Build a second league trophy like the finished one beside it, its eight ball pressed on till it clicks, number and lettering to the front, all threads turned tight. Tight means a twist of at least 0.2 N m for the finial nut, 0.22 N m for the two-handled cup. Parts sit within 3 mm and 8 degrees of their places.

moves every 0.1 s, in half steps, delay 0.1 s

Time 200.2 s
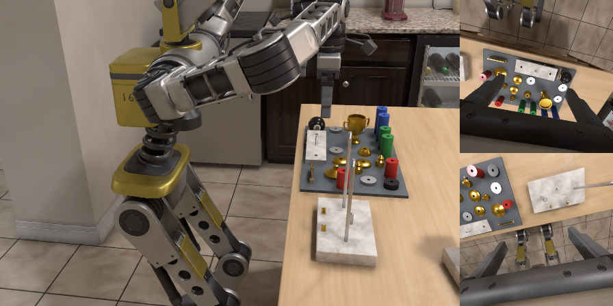C526 R550596504500600500483500401110e514552443 L548598585500600500517500599110e509534645

hold
R500496500 L500494500
R500482500e500482500 L500482500e500482500
R500464500e500464500 L500466500e500464500
R500452500e500454500 L500452500e500454500
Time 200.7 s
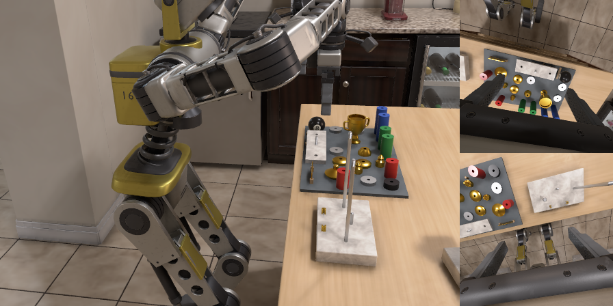C526 R550591504500600500483500401110e514548443 L548594585500600500517500599110e509530645

R500446500e499452501 L500446500e499454499
R500450500e499454501 L500450500e499456499
R500458500e500460500 L500458500e500458500
R500462500e500460500 L500462500e500458500
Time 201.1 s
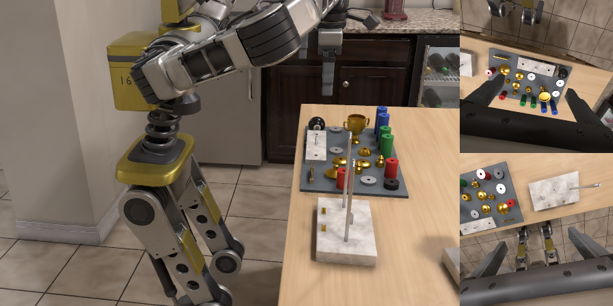C526 R550581504500600500483500401110e514538443 L548583586500600500517500599110e508521645

R500466500e501462499 L500466500e503460500
R500476500e501468499 L500476500e504466501
hold
hold
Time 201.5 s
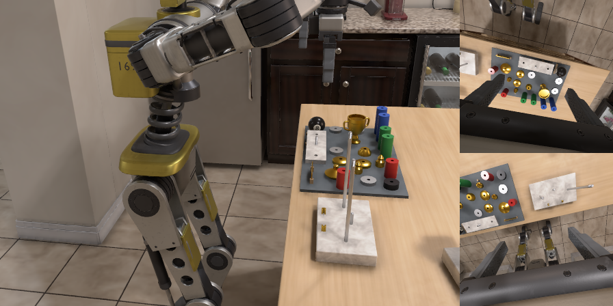C526 R550576504500600500483500401110e514532443 L548578585500600500517500599110e509514645

hold
hold
hold
R494500471
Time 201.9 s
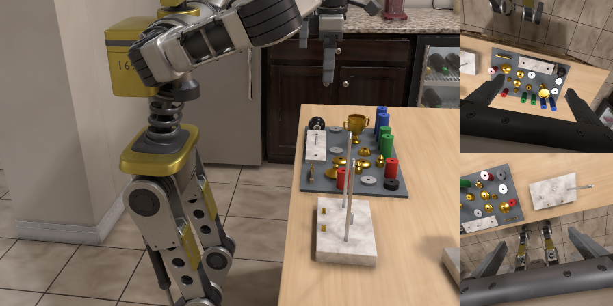C526 R550576504500600500483500401110e514532443 L548578586500600500517500599110e509514645

R489500438
R486500414
R485500404
R483500403e439518442
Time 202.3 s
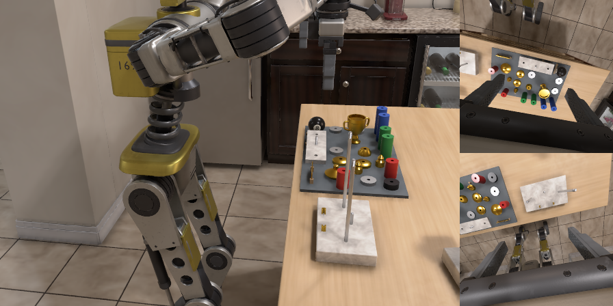C526 R548576488500600500483500401110e505536431 L548578585500600500517500599110e509514645

R483498403e437516448
R483498403e437518453
R484500402
R486500403
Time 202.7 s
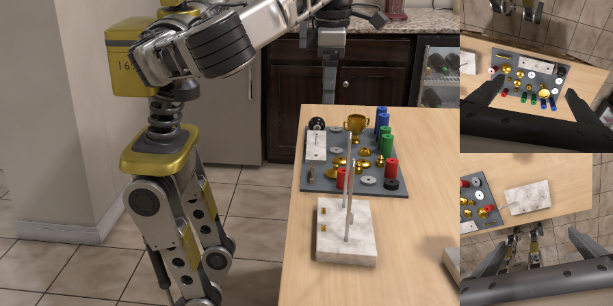C526 R544576467500600500483500401110e491540421 L548578585500600500517500599110e509514645

R485500404
R486500414
R488500430
R493500461
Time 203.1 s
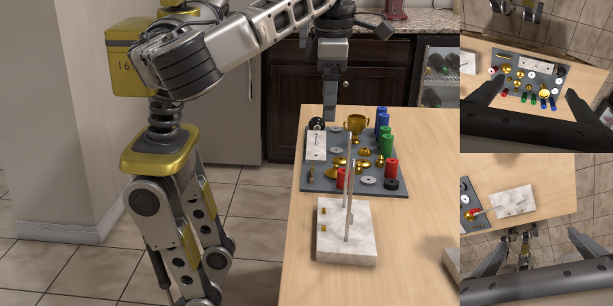C526 R541576449500600500483500401110e481545416 L548578585500600500517500599110e509514645

R498500487
hold
hold
hold
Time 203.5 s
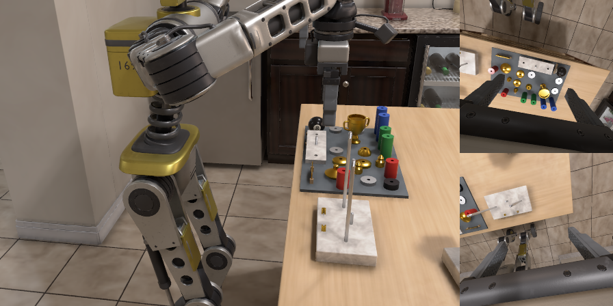C526 R540576447500600500483500401110e480546415 L548578585500600500517500599110e509514645

L501500501
L507502504500500497500
L516504509498502493500
L525504512497502489500e489504509
L533506517497504486500e485502511
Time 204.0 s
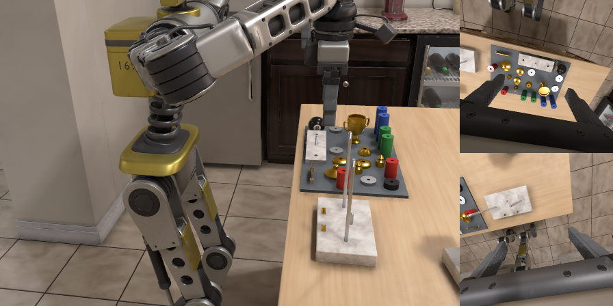C526 R540576447500600500483500401110e480546415 L552579587504600499518500598110e508515647

L542506522496506480500e485506513
L549506529496506478500e484510518
L554506536498508476500e482514519
L558506540499510472500e480516522
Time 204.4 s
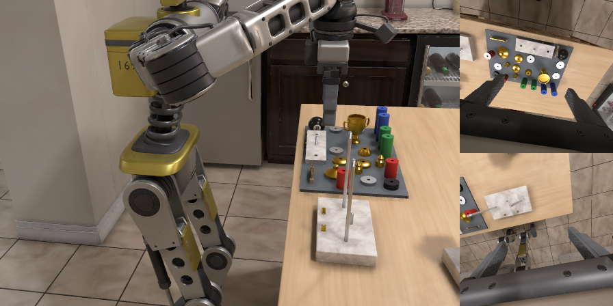C526 R540576447500600500483500401110e480546415 L562580593519598496523500597110e505517650

L563506544500512467500e477518522
L566506550503516464500e477524525
L566508552506518464500e477526525
L565508554508522464500e477528525
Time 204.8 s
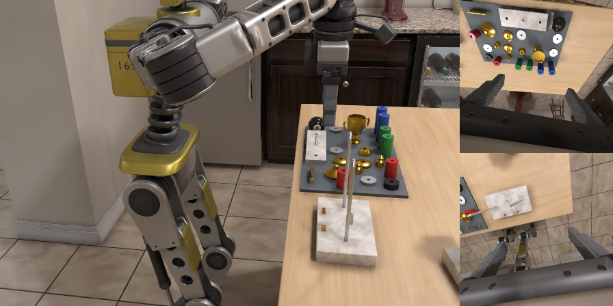C526 R540576447500600500483500401110e480546415 L576582603542590493533492594110e500522655

L562508554511526461500e476532527
L557508550515528460500e474536528
L551512544518532460500e478542526
L545516536521536459500e480546525
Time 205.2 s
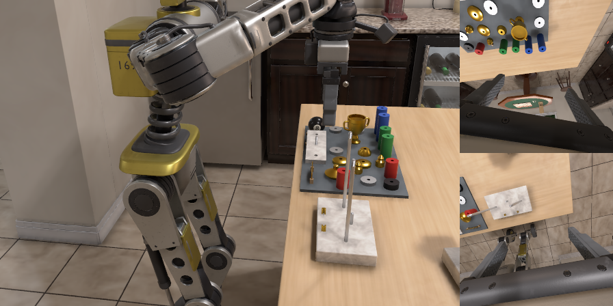C526 R540576447500600500483500401110e480546415 L588584614565576490547472584110e495530661

L539520525524540459500
L532522510527544459500
L527522495531550458500e491556519
L523518475536556452500e494564519
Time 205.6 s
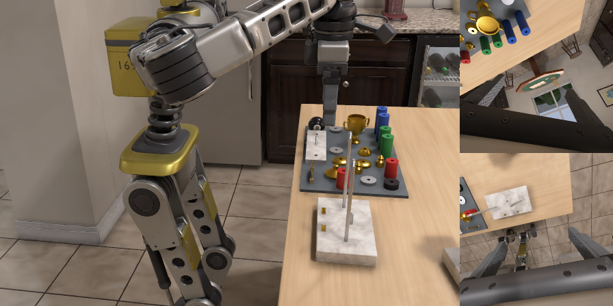C526 R540576447500600500483500401110e480546415 L595588616580556478557441557110e492541666

L519510455539562443500e501568514
L513498439541566437500e509566508
L507486425547568431500e516570506
L499480412549568423500e523570499
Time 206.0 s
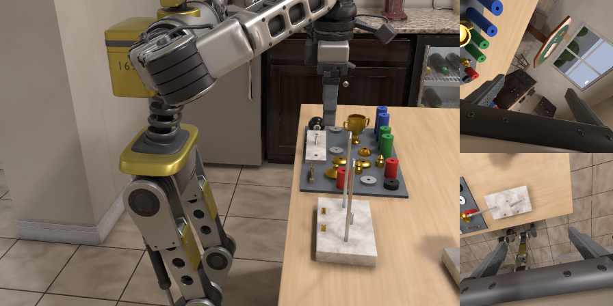C526 R540576447500600500483500401110e480546415 L598589604582529450538408509110e494556668

L489478403550570416500e531568496
L474488398554570411500e539560490
L463494395554570408500e545552484
L453506397554570406500e554546476
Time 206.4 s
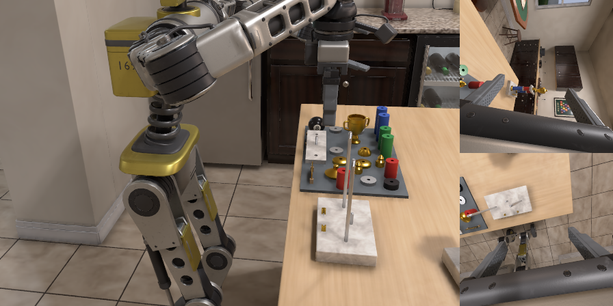C526 R540576447500600500483500401110e480546415 L593585582558507419468411469110e502569665

L443526402553570407500e554540474
L437540409551572409500e558532469
L434554424549572412500e558524466
L438566440547574416500e558518464
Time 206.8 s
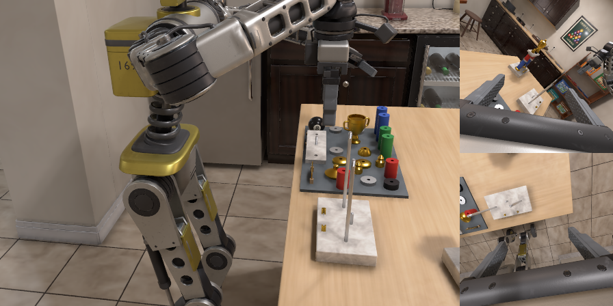C526 R540576447500600500483500401110e480546415 L580593563515515402408467480110e514576659

L443574459546576420500e561506461
L452578475544576426500e558498461
L463576493542574433500e552496461
L475572510541572440500e551490460
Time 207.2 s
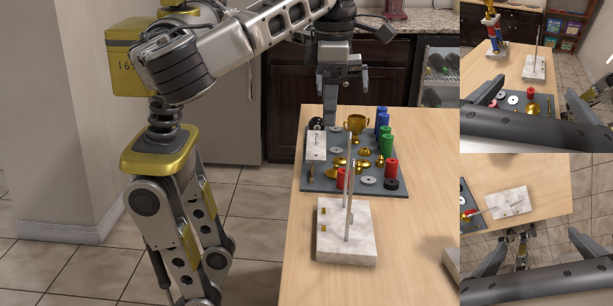C526 R540576447500600500483500401110e480546415 L570609557479548415408520533110e526577650

L487566523542570446500e548486460
L499558534540568453500e544480461
L509546541539562460500e539478463
L516534545538556467500e535476465
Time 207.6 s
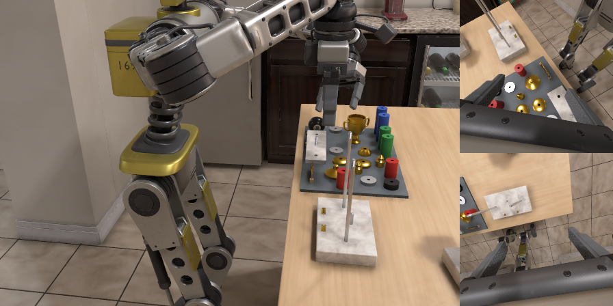C526 R540576447500600500483500401110e480546415 L569622564467579448447531579110e535573642

L520522546536550473500
L523512546533546479500
L523506543532538483500
L523500537526532486500
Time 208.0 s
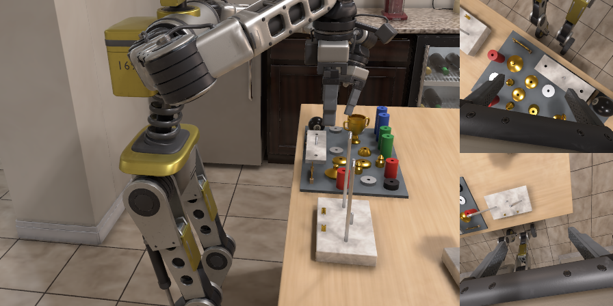C526 R540576447500600500483500401110e480546415 L574625573469593481482514597110e541568636

L521498530522526491500
L518496525518518492500
L512496516514514494500
L506496511508508497500
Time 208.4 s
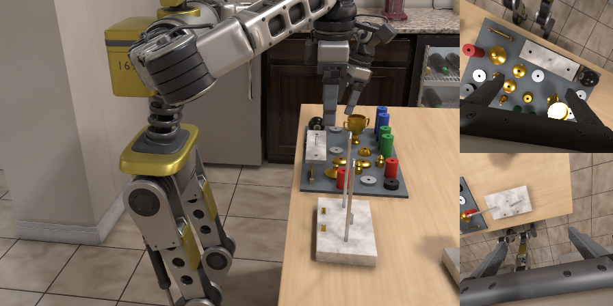C526 R541576447500600500483500401110e480546415 L578624579474596498498501600110e543566632

hold
L501500501
hold
hold
L514524494500500500460
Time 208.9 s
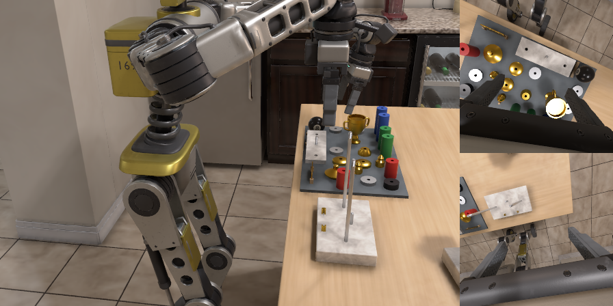C526 R540576447500600500483500401110e480546415 L578624579474597500499500600110e543566632

L531548487500500500460
L540566486500500500460
L545574487499500499479
L546580491
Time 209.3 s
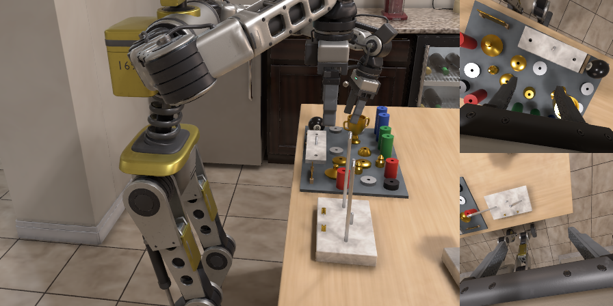C526 R540576447500600500483500401110e480546415 L586637577474596500499500600055e547571624

L545580495
L540572501
L531558504
L517532502
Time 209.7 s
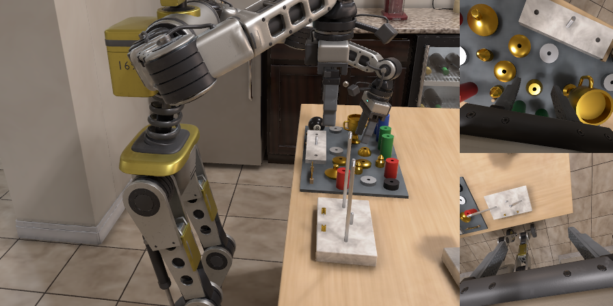C526 R541576447500600500483500401110e480546415 L594652576474596500499500600055e549579612

L506510500
hold
hold
L501514501
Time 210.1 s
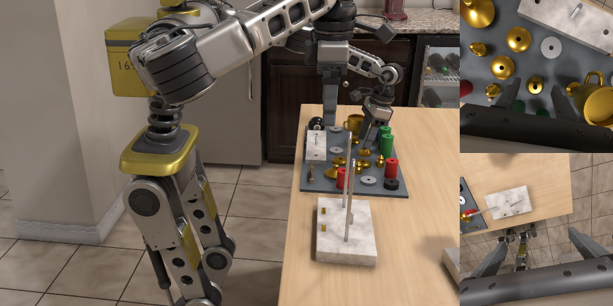C526 R540576447500600500483500401110e480546415 L595653576474597500499500600055e549580611

L503530500
L501536499
L501530501500502500500
L500520500
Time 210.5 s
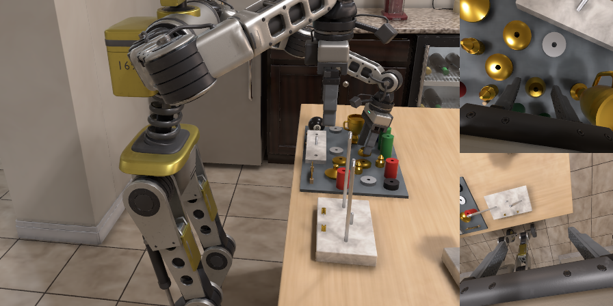C526 R540576447500600500483500401110e480546415 L595660577474597500500500600055e549583608

L500510500
hold
hold
L500500500501500499491
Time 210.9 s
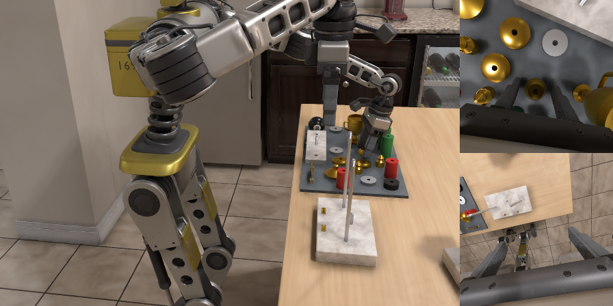C526 R540576447500600500483500401110e480546415 L595661577474597500500500600055e549584607

hold
hold
hold
L501500501500500500482
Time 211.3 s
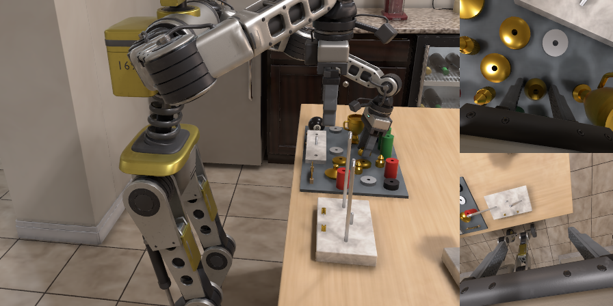C526 R540576447500600500483500401110e480546415 L595661577475597500500500600046e549583607

hold
hold
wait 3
L499486499
L498470496499498501500
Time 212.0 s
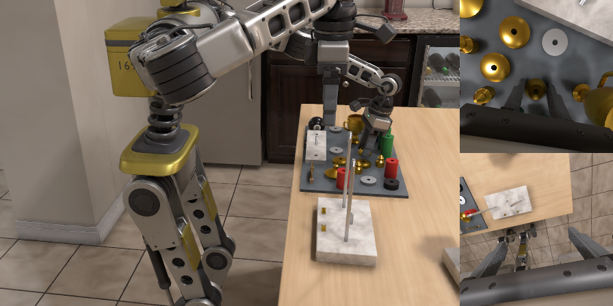C526 R540576447500600500483500401110e480546415 L595661577475597500500500600038e549583608

L493448480499486501500
L484434461500472500500
L481426444500464500500
L480424433499462501500
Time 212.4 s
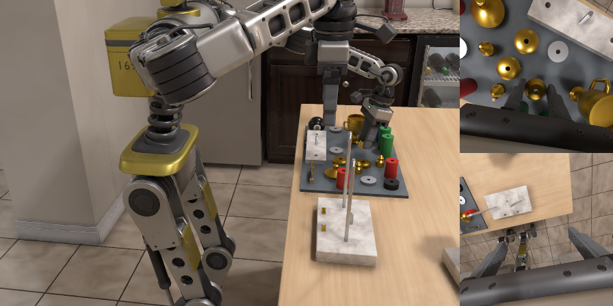C526 R540576447500600500483500401110e480546415 L593649571475597497487500599038e549577613

L483426427499462501500
L486430427500462500500
L489438433500466500500
L492448444500472500500e508472483
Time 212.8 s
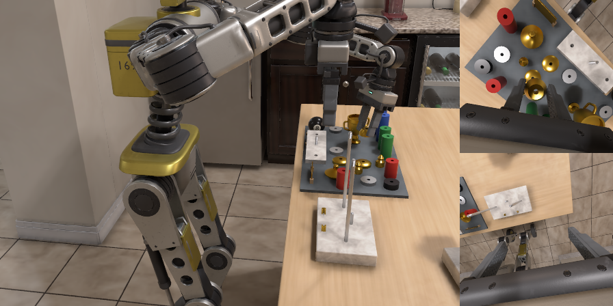C526 R540576447500600500483500401110e480546415 L590634556477597490460500592038e551572611

L496470466500482500500
hold
hold
hold
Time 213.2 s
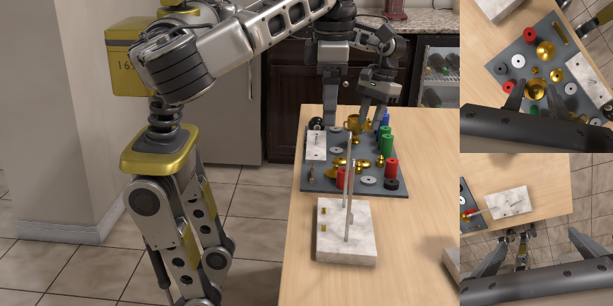C526 R540576447500600500483500401110e480546415 L589628550478597487450500587038e551569609

hold
B500500499
B500500492
B500500480
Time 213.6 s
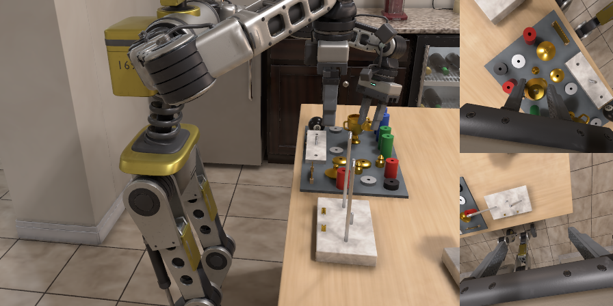C526 R540576446500600500482500402110e479546415 L589628549478597487451500587038e552569609

L499500499 B500500465
R497500497 L498500496 B500500452
B500500441
R499500499 B500500433
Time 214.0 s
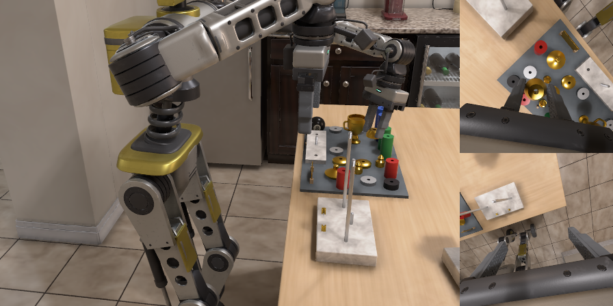C526 R526576436500600500469500405110e462546413 L588629531477597490463500593038e560569595

B500500428
R499500499 B500500426
B500500428
B500500433
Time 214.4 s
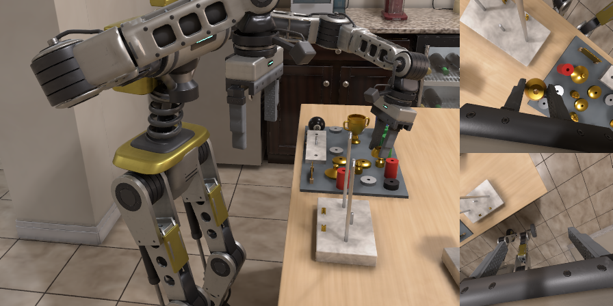C526 R501576423500600500450500414110e434546415 L583629503475597496484500599038e569569572

B500500440
R501500501 B500500450
B500500463
B500500477
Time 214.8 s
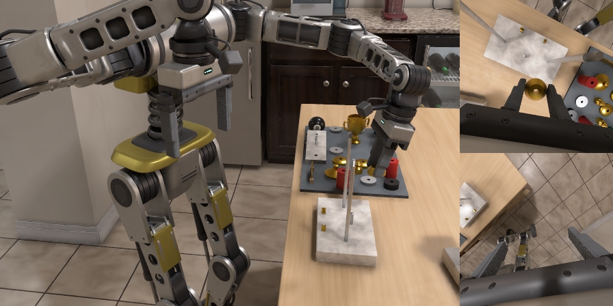C526 R482576418500600500437500422110e414546420 L575629484475597500499500600038e572569554

R504500501 L501500501
L503500503
hold
hold
